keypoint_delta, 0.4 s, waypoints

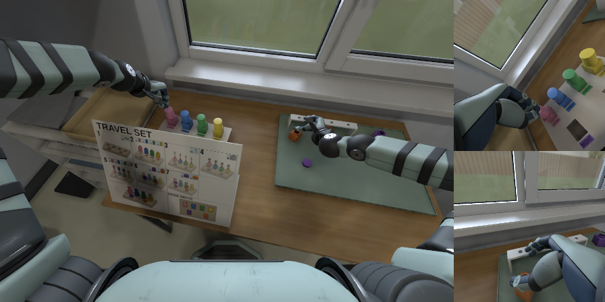R 289 535 465, -47 65 60, 78 -1 63, 50, tips 13 8 105, 20 70 106, 6 70 106, -8 34 56. L -220 448 475, -1 100 -1, -29 -1 -96, 0, tips 13 -35 103, 20 -42 105, 5 -41 105, -9 -35 50. Base. Head 0 57. Camera 1398, 0 84 54, 100 0 0

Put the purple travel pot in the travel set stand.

R488426531528551427520553449t500500500i500500500m500500500r500500500 L500500500499500497502500505t499498499i499502499m500500500r500500500 B500500500
